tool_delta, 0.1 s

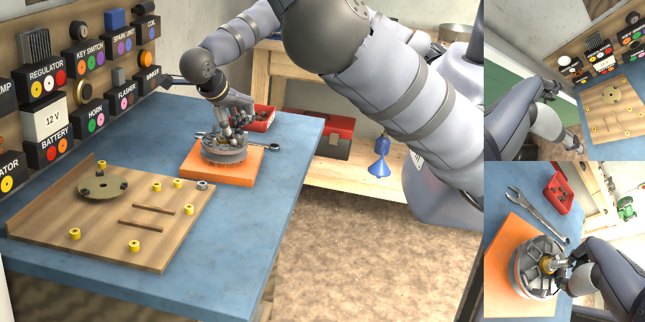R 16 489 1046, 28 95 -14, 44 0 90, 2, tips 15 34 124, 16 58 125, 7 44 72, -10 40 63, -21 40 57. L -118 127 789, 0 100 0, 100 0 -8, 96, tips 15 12 123, 21 -106 124, 4 -106 125, -13 -107 122, -28 -104 102. Base. Camera 570, 3 46 89, 100 -6 0

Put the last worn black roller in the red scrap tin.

R500500499500500500498t500506499i501493499m500500497r500500498l500500499 B500500500
